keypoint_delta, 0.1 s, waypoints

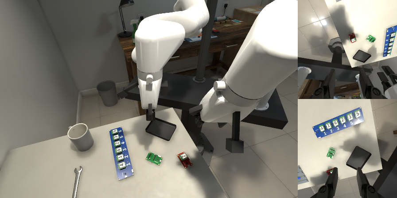R -21 405 407, -5 100 -2, 2 2 100, 43. L 152 346 298, -9 94 32, -100 -9 -1, 54. Camera 586, -4 65 76, 100 7 0

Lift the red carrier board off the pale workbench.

R498505483508500500525500498 L489550486495495509494491527
